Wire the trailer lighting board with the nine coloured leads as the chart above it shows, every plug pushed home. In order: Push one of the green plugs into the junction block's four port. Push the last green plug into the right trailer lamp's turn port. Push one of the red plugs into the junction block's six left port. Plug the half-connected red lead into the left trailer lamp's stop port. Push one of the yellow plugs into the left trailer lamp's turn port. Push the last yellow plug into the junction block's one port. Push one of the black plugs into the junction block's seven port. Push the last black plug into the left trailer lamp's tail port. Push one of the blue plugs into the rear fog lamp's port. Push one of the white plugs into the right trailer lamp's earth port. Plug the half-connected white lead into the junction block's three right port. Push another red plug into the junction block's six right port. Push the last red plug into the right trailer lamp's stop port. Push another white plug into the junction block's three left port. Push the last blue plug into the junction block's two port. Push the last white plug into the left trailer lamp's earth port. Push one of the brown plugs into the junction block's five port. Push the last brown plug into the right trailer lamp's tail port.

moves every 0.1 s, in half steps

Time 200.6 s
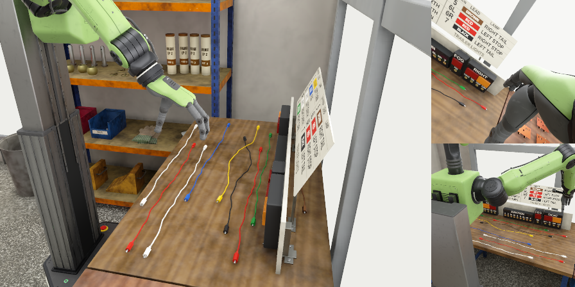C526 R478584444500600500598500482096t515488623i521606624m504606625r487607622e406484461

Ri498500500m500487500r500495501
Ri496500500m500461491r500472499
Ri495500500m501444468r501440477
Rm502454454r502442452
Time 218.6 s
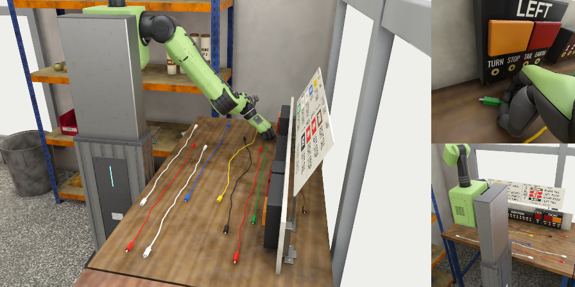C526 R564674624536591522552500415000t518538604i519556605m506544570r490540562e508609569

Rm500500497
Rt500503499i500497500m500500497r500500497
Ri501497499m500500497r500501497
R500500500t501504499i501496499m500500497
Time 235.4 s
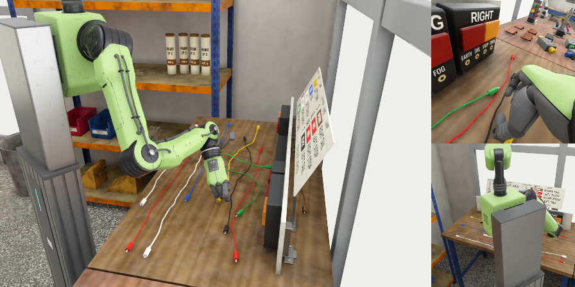C526 R509664486533594501496502400023t517521606i516573608m506544574r490540566e446611455

B451499512
B451498511
B459498510
B474498507
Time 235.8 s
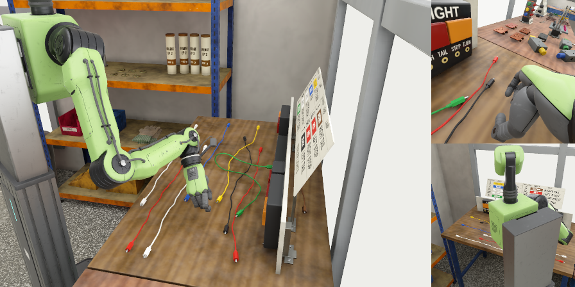C526 R494663473534594502497503400023t517521606i516573608m506544574r490540566e433611442

hold
hold
hold
hold
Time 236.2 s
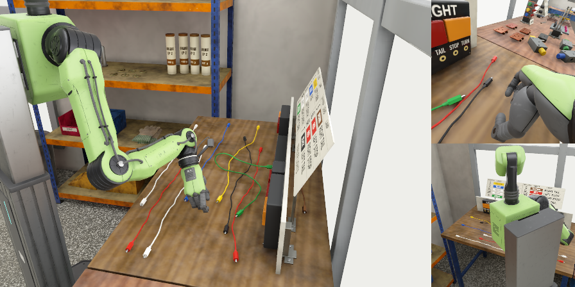C526 R494663474534594502499503400023t517521606i516573608m506544574r490540566e432611442

hold
hold
hold
hold
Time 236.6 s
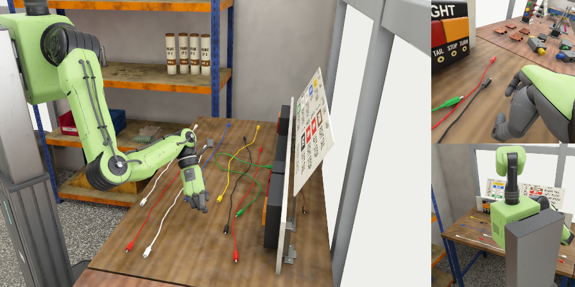C526 R493663473534594502498503400023t517521606i516573608m506544574r490540566e432611441

hold
hold
R506500502501508498500 B500500500
R519500507501518496500
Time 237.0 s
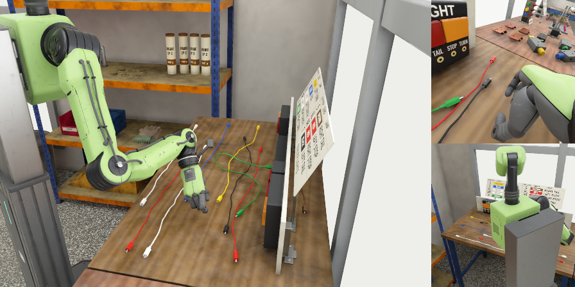C526 R494663473534594502496503400023t517521606i516573608m506544574r490540566e432612442

R542500514503526491500
R563500520506532487500
R576502524508536488500
R583504524508538488500
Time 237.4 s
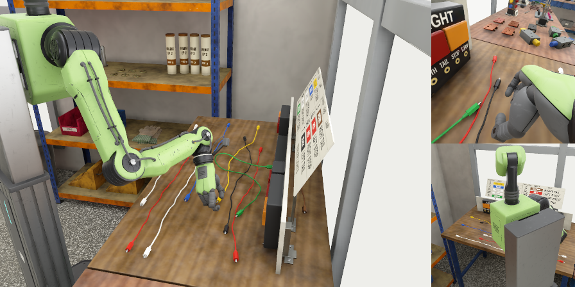C526 R506663477541591497474508404023t517521606i516573608m506544574r490540566e440615453

R571508521506540494500
R552512516504538499500
R528512510501530504500
R511510504499520504500
